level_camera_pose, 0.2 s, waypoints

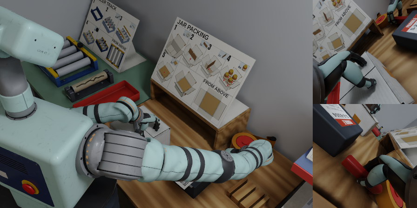R 282 1055 792, -3 100 4, -62 -5 78, 17, tips 13 23 104, 17 52 106, 4 53 105. L -26 958 877, 1 100 1, -77 2 -64, 51, tips 13 -9 104, 17 -71 105, 4 -72 105. Base. Camera 1084, 0 68 74, 100 0 0
R570764448497600504438495578017t500500500i500500500m500500500 L493739469501600501423502436051t500500500i500500500m500500500 B500500500

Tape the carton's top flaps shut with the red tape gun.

R570764448497600504438495578002t503526490i499482493m500492497 L493740469501600501423501436054t500502500m500499500
